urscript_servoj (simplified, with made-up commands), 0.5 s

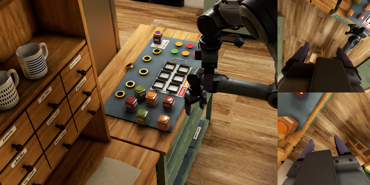R joints -9 -3 17 101 3 -92 33, 361 -352 121, 0 0 -100, -80 -60 0, 70. L joints 152 1 -115 116 -38 45 -147, 316 -54 583, 0 0 -100, 0 -100 0, 94. Torso joints 695. Base. Camera 338 844 1333, 18 -72 -67, -98 -17 -8
right: servoj([-0.1562, -0.0478, 0.3032, 1.7691, 0.0493, -1.6053, 0.5743])
right: rq_move(65)
left: servoj([2.6476, 0.0108, -2.0065, 2.0160, -0.6643, 0.7919, -2.5668])
left: rq_move(0)
set_torso([0.695])
set_base([0.000, 0.000, 0.0000])

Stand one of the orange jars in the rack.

right: servoj([-0.1557, -0.0496, 0.3044, 1.7695, 0.0490, -1.6051, 0.5733])
left: servoj([2.6485, 0.0096, -2.0070, 2.0151, -0.6652, 0.7935, -2.5679])
set_base([-0.011, -0.113, 0.2987])
